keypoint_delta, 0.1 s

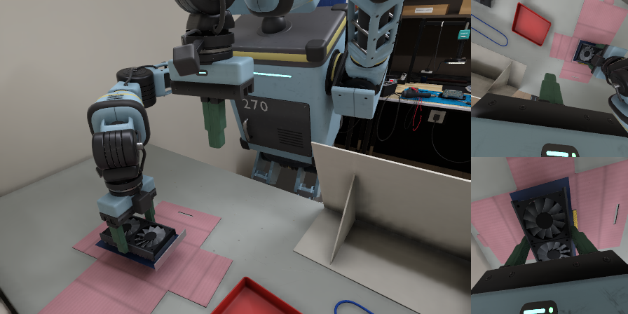R -233 426 446, -2 100 -1, 41 2 91, 77. L -36 177 389, 1 100 1, -90 1 43, 0. Base. Camera 497, -2 48 88, 100 4 0

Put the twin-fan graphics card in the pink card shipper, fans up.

R501503501505499509497499491 L501510500496501503504501499 B500500500
